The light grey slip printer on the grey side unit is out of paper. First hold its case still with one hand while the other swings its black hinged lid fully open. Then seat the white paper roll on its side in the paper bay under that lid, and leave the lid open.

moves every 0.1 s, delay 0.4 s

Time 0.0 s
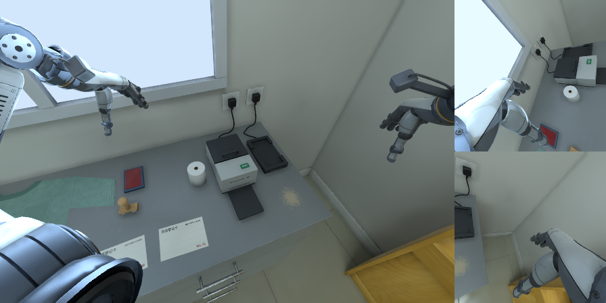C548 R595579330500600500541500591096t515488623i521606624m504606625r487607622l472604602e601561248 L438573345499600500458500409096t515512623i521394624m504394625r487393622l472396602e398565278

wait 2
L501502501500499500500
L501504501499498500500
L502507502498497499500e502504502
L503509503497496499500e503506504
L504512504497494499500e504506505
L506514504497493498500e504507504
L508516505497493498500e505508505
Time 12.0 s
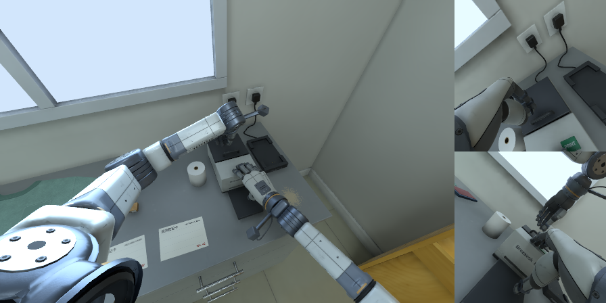C548 R512641339474579555454440565093t515493624i521602625m504601625r487602622l472601604e573603242 L501624371509600500532498405000t512453621i518449625m504447624r488452620l473447610e448584311

Lr500499500
Lt502491497i500506498m501503499r500501500
Ri502486502 Lt504479491i499513494m501506497r501502499
Lt501505502i500498500m500503500r500499500
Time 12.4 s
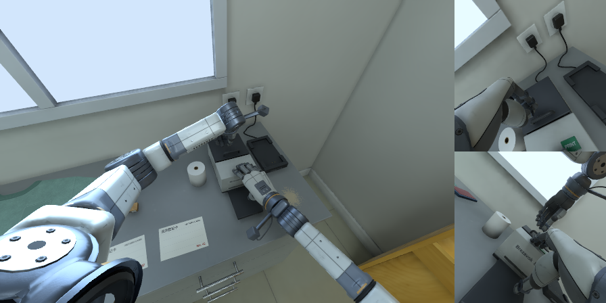C548 R512641339474579555454440565093t515493624i521602625m504601625r487602622l472601604e573603242 L501624371509600500532498405000t513457621i522449626m503446625r488450621l473447610e448584311

Lt500507503m500502501
Ri501486503 Li498495502
Rm501495501 Li499499501
Lt501500501
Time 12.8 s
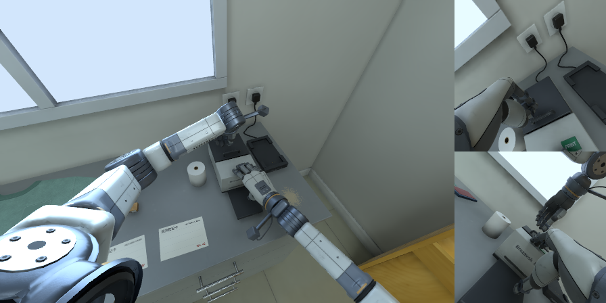C548 R512641339474579555454440565093t515493624i521602625m504601625r487602622l472601604e573603242 L501624371509600500532498405000t513456621i523450626m504446625r487450621l473447610e448584311

hold
Lt501498501i499501500
Lt501497500
Lt501493497i499506498m500503499
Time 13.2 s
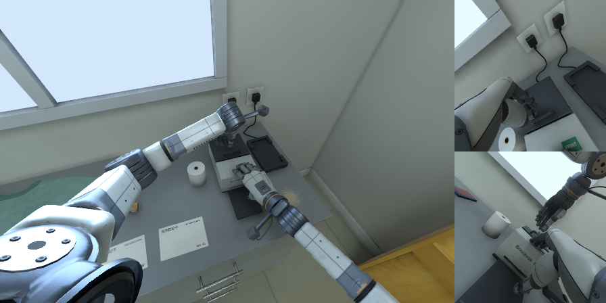C548 R512641339474579555454440565093t515493624i521601625m504600625r487602622l472601604e573603242 L501624371509600500532498405000t513461623i522447626m504449625r488449621l473447610e448584311

Rm501496501 Lt503480491i498513494m501506497
Lt504476488i498516493m501507496
Lt502486494i499509496m501504498
Lt502496498i501505498m500501499
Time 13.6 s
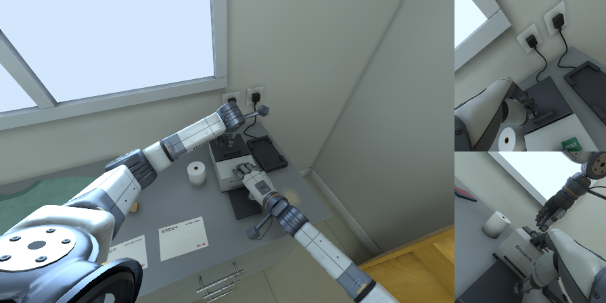C548 R512641339474579555454439565093t515493624i521601625m504600625r487602622l472601604e573603242 L501624371509600500532498405000t514459624i521448626m504449625r487449621l473447610e448584311

Lt501502500i501501499m499500500
Ri500486503m501496501 Li501501500
Li500501500
hold
